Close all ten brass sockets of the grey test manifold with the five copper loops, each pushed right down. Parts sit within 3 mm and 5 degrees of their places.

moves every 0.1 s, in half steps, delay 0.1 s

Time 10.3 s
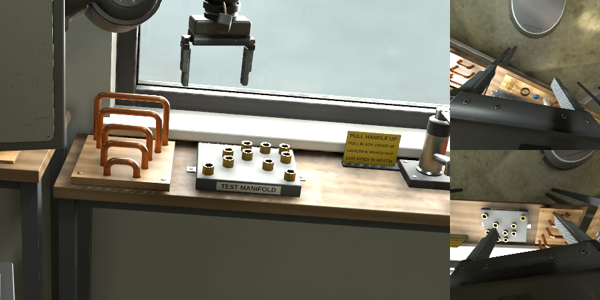C524 R509613573500600500405500470110e546514534 L405603528500600500405500470110e358491519

hold
B500500504
B500500515
B500500530
R496498501 L496500501 B500500545
R493498502 B500500557
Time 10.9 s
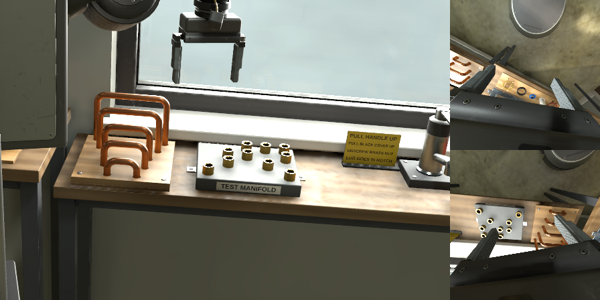C524 R500613579500600500407500463110e540514543 L400603527500600500407500463110e353491514

B500500567
B500500573
R498500499 L499500497 B500500575
B500500575
B500500572
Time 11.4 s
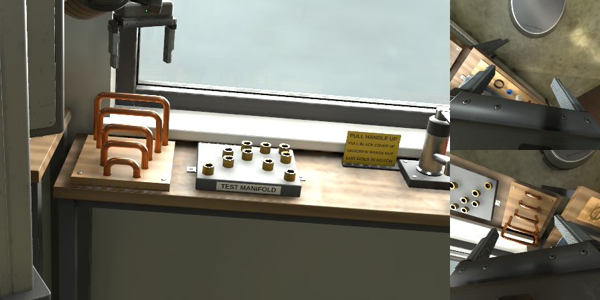C524 R463613597500600500420500440110e511513572 L380603520500600500420500440110e339491496

R500498500 B500500566
B500500555
B500500543
R504500499 B500500529
L504498501 B500500514
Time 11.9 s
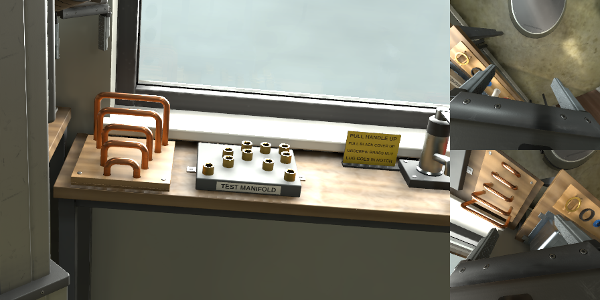C524 R435612602500600500432500426110e486513587 L367603512500600500432500426110e331491480

R506500500
R504500499 L504500501
hold
hold
hold
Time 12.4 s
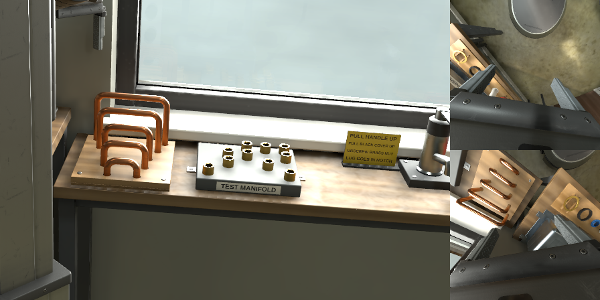C524 R434613603500600500433500426110e486514587 L368603512500600500433500426110e332491480

R506510494500494500484
R519522490500488500469
R532538482500480500500
R542550477500472500460
R549562471500466500469
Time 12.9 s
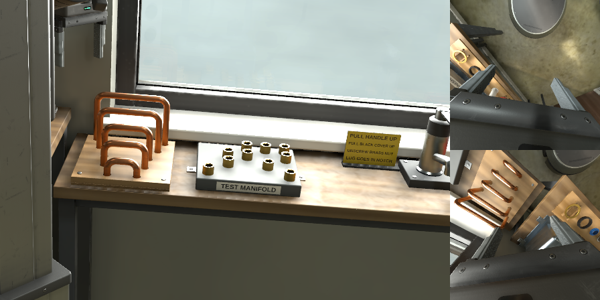C524 R440619600500600500442500418080e491519587 L368603512500600500433500426110e332491480

R555570466500462500468
R558572463500460500500
R560572464500460500481
R560574464501460498500
R559574466501460498500
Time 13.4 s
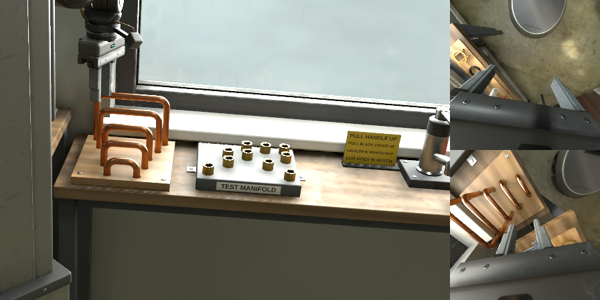C524 R453636591500600500472500404032e504534584 L368603512500600500433500426110e331491480

R554572468501462498500
R545566474500466500500
R533558480500472500500
R524548487500478500500
R511538493500484500500
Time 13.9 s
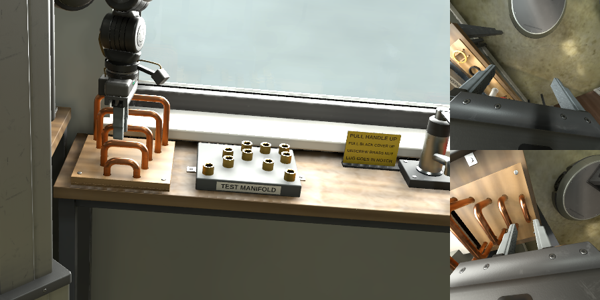C524 R463652586500600500498500400032e506538583 L368603512500600500433500426110e331491480

R505526498
R501514498500496500500
hold
hold
hold
R500516500
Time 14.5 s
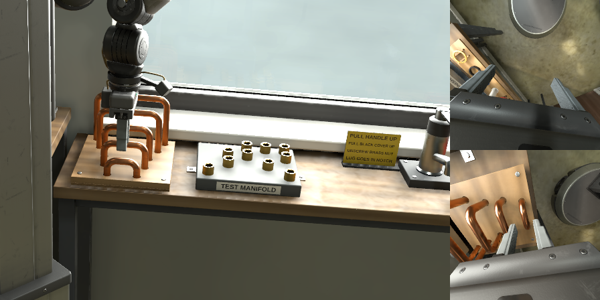C524 R464656585500600500503500400032e506541584 L368603512500600500433500426110e332491480

R500534500
R501548498
R500548500
R500540500
R500526500
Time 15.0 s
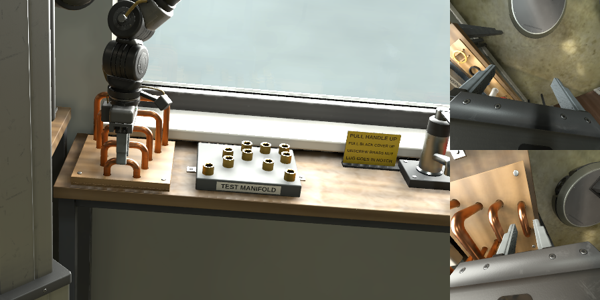C524 R464665585500600499502499400032e507551584 L368603512500600500433500426110e332491480

hold
hold
hold
R498500499502500501468
hold
hold
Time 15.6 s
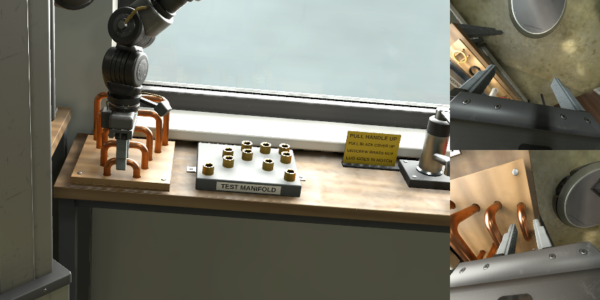C524 R464667585500600500502500400021e507553584 L368603512500600500433500426110e332491480

hold
hold
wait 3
R500482500
R502464501500498500500
R504438501500490500500
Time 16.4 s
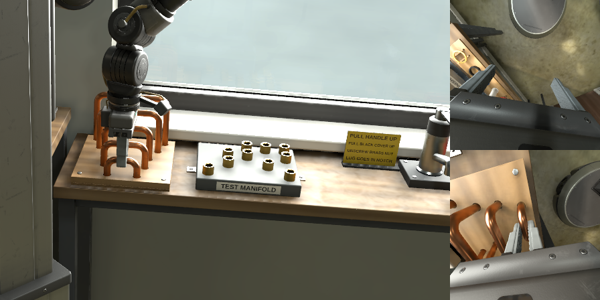C524 R464664585500600501503501400014e507550584 L368603512500600500433500426110e332491480

R508420501500480500500
R526406505500470500500
R547408511498464499500
R572426517498462499500
R594450523500462500500
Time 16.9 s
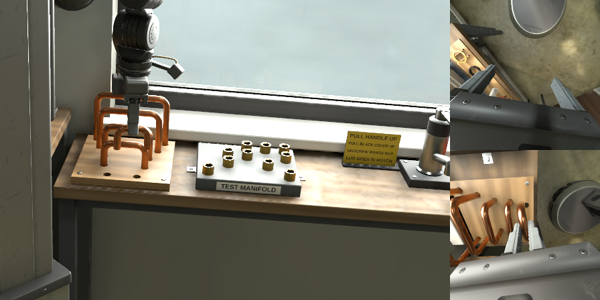C524 R472644587500600500527500404014e504522580 L367603512500600500433500426110e332491480

R608480526500464500500
R613502528500464500500
R611518527500462500500
R609522528501462498500
R602526524501464498500
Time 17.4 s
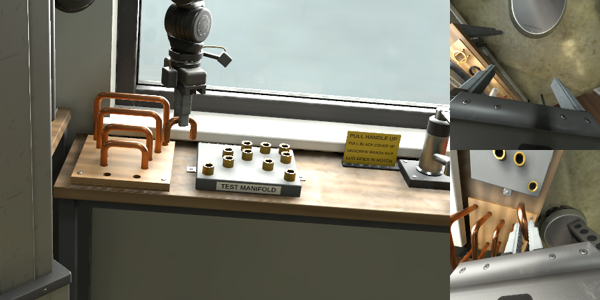C524 R498644594500600500555500416014e507515574 L368603512500600500433500426110e331491480

R592528522501468498500
R573532516500474500500
R555532513500478500500
R531530507502486501500
R513524505503492499500
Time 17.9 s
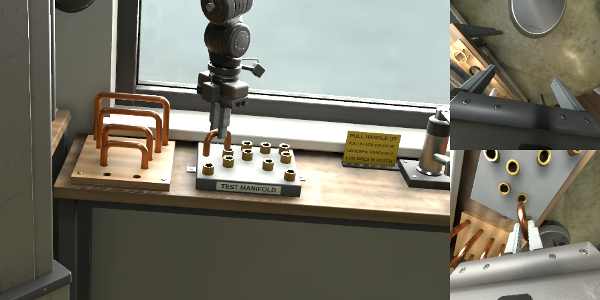C524 R515652597500600500571500430014e509522576 L368603512500600500433500426110e331491480

R502514501
hold
hold
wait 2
R501502498497498501500
R499506497
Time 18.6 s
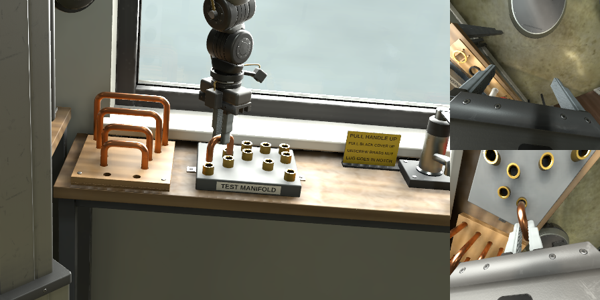C524 R515654598500600500572500431014e509524576 L368603512500600500433500426110e332491480

R499512497
R498518499
R500522500
R500524500
R500524500
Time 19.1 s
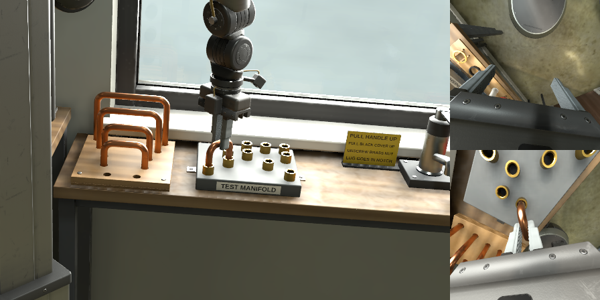C524 R515658598500600500573500431014e510528577 L368603512500600500433500426110e332491480

R500522500
R500516500
R500510500
hold
hold
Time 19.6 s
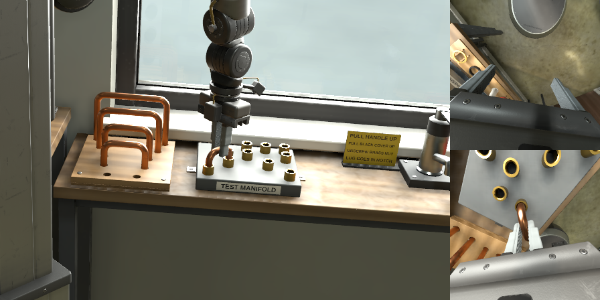C524 R515661598500600499573500431014e510531578 L367603511500600500433500426110e332491480

hold
R501504498500500500518
R501502498
R501500498
hold
hold
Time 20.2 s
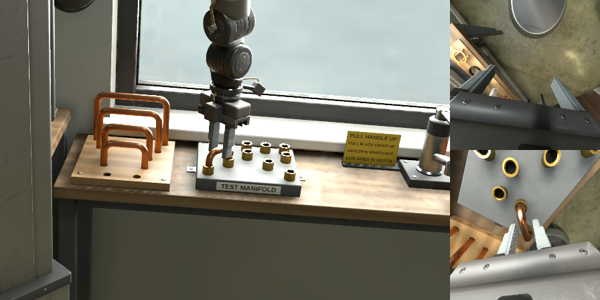C524 R515661597500600499573500431032e510531578 L368603512500600500433500426110e332491480

R498498499
hold
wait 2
R500484500
R498466499500502500500
R492446499502510501500
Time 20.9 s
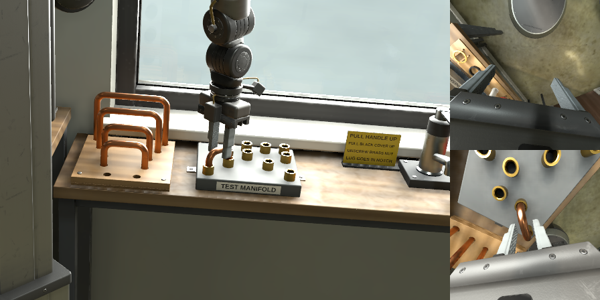C524 R515659598500600499573500431032e510528577 L368603512500600500433500426110e332491480

R477436498500520500500
R454436498500530500500
R429446498500536500500
R412464496500538500500
R403478497500538500500
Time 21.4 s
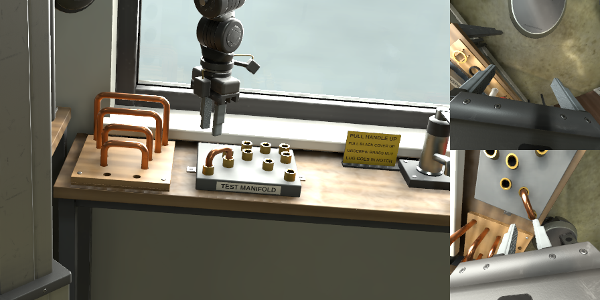C524 R505646597500600500557500418032e508517574 L368603512500600500433500426110e332491480

R401490498500538500500
R399498498500538500500
R399504498500538500500
R401506497500538500500
R408510497500536500500
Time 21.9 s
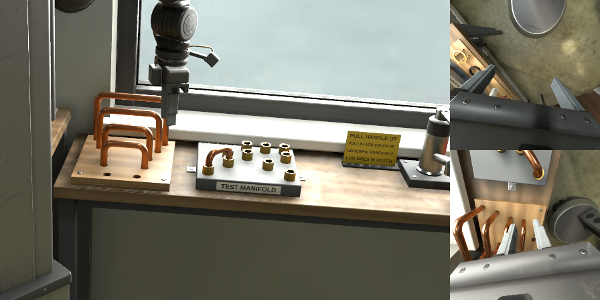C524 R481644597500600501528500404032e506522578 L368603512500600500433500426110e332491480

R416512498500534500500
R432518499500528500500
R451522500500522500500
R471524498500514500500
R486522497499508502500
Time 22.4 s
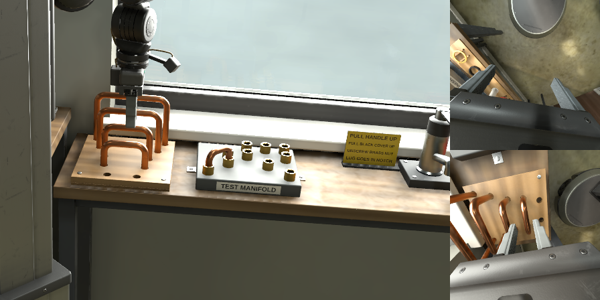C524 R464648597500600500504500400032e506537583 L367603512500600500433500426110e332491480

hold
R500504500500500500500
hold
R498500499
hold
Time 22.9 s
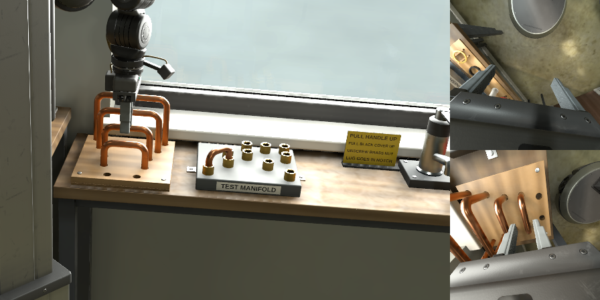C524 R464650597500600500502500400032e506539583 L368603512500600500433500426110e332491480

R499510497
R499526497
R499542497
R500548500
R500544500
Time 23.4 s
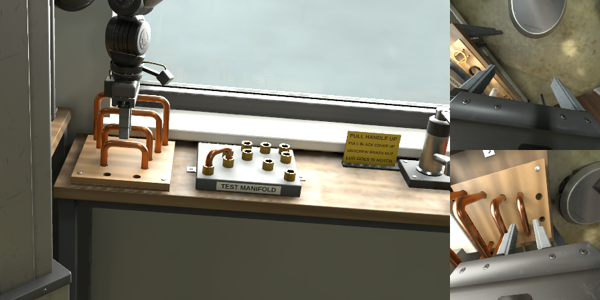C524 R463656596500600500502500400032e507546584 L367603512500600500433500426110e332491480

R500532500
R500518500
hold
hold
hold
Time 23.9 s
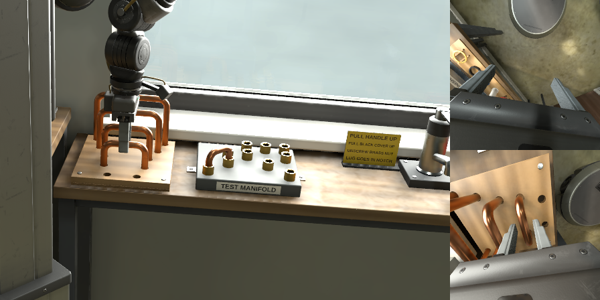C524 R463662596500600500502500400032e507551584 L367603512500600500433500426110e332491480

R500500500500500500468
hold
hold
hold
hold
hold
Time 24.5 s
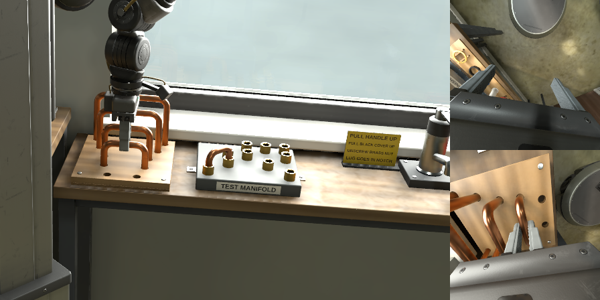C524 R463662596500600500502500400014e507551584 L368603512500600500433500426110e332491480

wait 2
R498482499
R500464500500502500500
R500440500500512500500
R503424499500524500500e491412497
R508406501500534500500e490392488
R514398503500538500500e489382477
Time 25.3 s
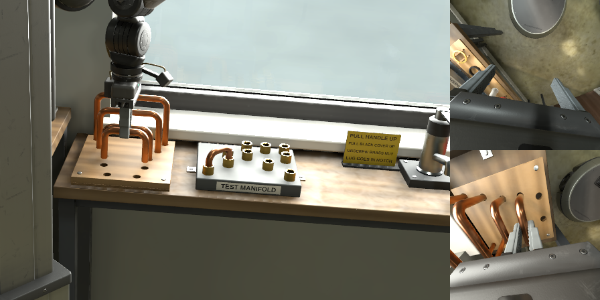C524 R464650597500600500492501400014e506535583 L368603512500600500433500426110e332491480

R524396504500542500500
R535400508500542500500
R551410512500542500500
R567422515499542502500
R582444519499542502500
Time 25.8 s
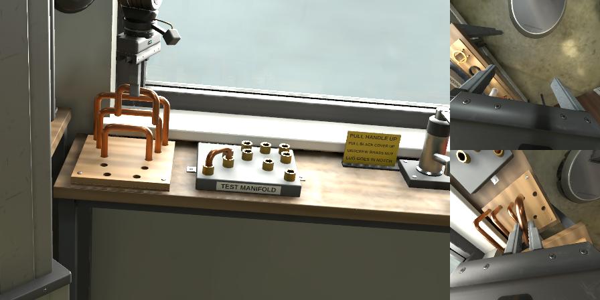C524 R472627598500600500459501409014e506510571 L367603512500600500433500426110e332491480

R594464523498540499500
R601488526499540497500
R603506526501542498500
R602522524500542500500
R600528523500542500500
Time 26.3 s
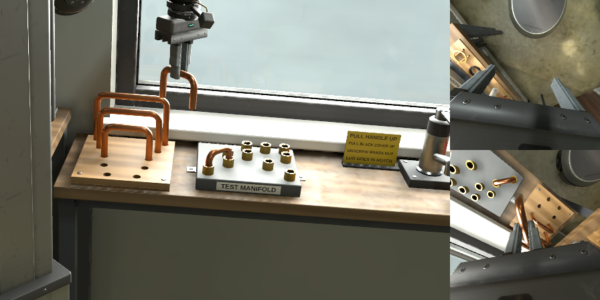C524 R495622604500600500430500429014e511507563 L367603512500600500433500426110e331491480

R598534522500540500500
R598536524501542498500
R596538524501542498500
R596540524501542498500
R594542521501540498500
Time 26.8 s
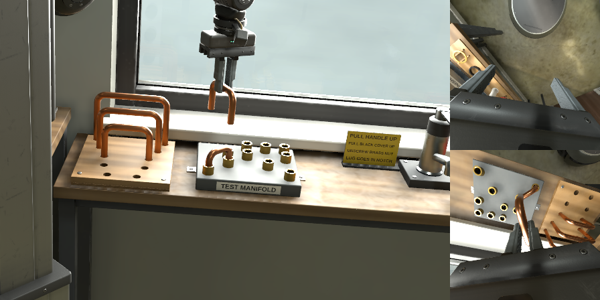C524 R519630610500600499410500457014e516516565 L368603512500600500433500426110e331491480

R593546520501540498500
R582546519501538498500
R570548517502534501500
R555546513502530501500
R537544509501524498500
